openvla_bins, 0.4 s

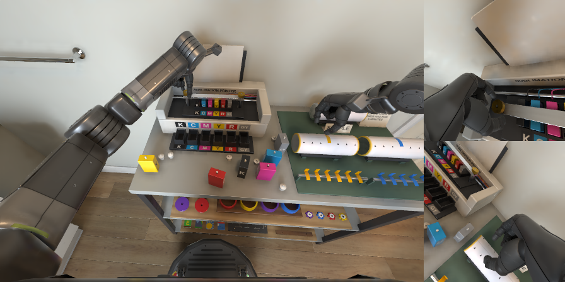R 335 -48 513, 0 62 78, -25 -76 60, 20, tips 15 22 124, 15 71 126, 6 43 74, -10 40 66, -22 39 59. L -102 -196 668, 0 62 78, 53 66 -53, 25, tips 15 -19 124, 15 -74 125, 7 -44 75, -10 -40 66, -22 -39 59. Base. Head 0 50. Camera 563, 0 -62 -78

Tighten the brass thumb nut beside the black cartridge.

128 128 128 128 128 128 53 128 128 128 128 128 128 128 128 128 128 128 128 128 128 128 128 128 128 128 135 137 44 128 123 128 128 133 128 128 128 128 128 128 128 128 128 128 128 128 128 128 128
